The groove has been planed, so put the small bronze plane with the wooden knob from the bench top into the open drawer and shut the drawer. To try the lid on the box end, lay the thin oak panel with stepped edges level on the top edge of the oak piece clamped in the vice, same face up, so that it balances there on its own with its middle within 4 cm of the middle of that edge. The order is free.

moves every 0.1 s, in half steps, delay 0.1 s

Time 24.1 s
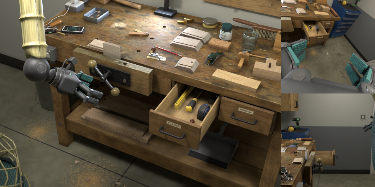C537 R456727550578557526537491407112e391601609

hold
R499500511501500502500
R499502527502502506500
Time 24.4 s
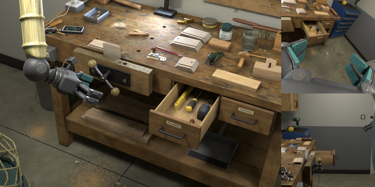C537 R456727551578557526537492407112e390601610

R499506550503504510500
R496508571504506515500
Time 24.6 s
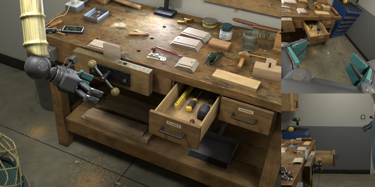C537 R456727556576560525536494407112e388600615

R496508588505508519500e450484569
R497510598504508522500e434464540
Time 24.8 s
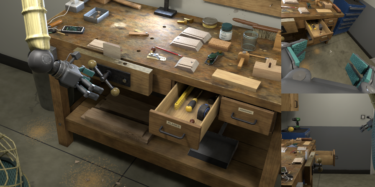C537 R456729566573564524533498406112e383599623

R495512600504508522500e429448506
R493510601504508522500e434454501
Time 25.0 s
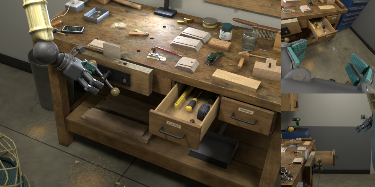C537 R455730577568570523530502405112e376594624

R495510600506510523500e441456488
R496512604504510524500e450462476
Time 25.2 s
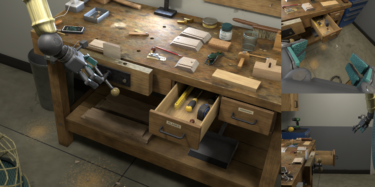C537 R455731588563575521525506403112e369589624

R496510602504508522500e461472483
R495510600503508520500e470480489
